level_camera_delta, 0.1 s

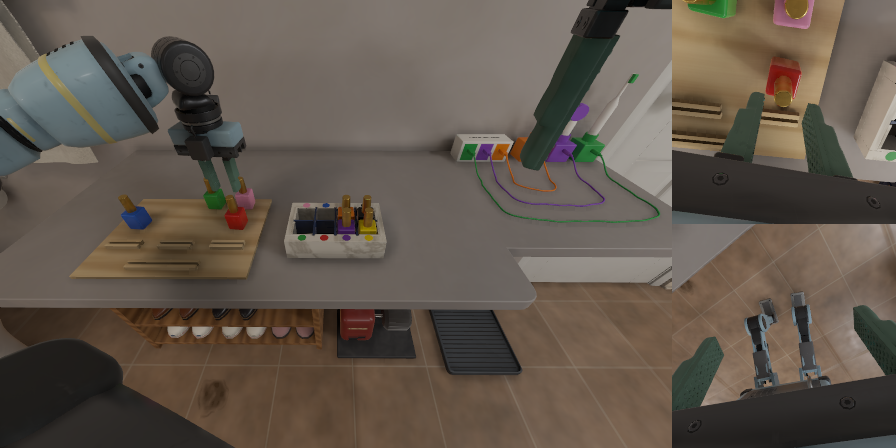R 195 77 142, 0 100 0, 93 0 -36, 110. L -226 285 438, 1 100 1, 99 -1 -10, 34. Base. Camera 406, 0 67 74, 100 0 0

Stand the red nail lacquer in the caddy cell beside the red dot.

R500500500 L500517500499499501500 B500500500
